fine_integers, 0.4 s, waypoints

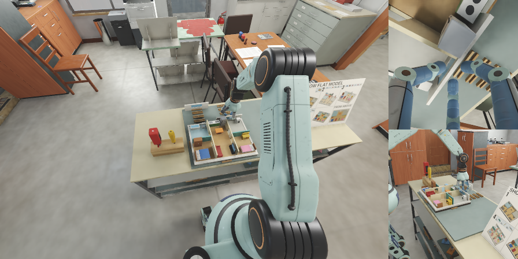R 567 -125 88, 7 -2 -100, 100 2 7, 26, tips 0 -21 146, 18 11 146, -18 10 146. Base. Camera 39 198 774, 55 -9 -83, -17 -99 0
56715,-12469,8780,21585,21971,518,2609,0,-2127,14623,1840,1070,14647,-1800,1000,14624,0,0,0

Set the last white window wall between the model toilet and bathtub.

59538,-9003,12063,21600,21981,586,2660,0,-2211,14621,1931,1092,14666,-1817,997,14619,0,1,0
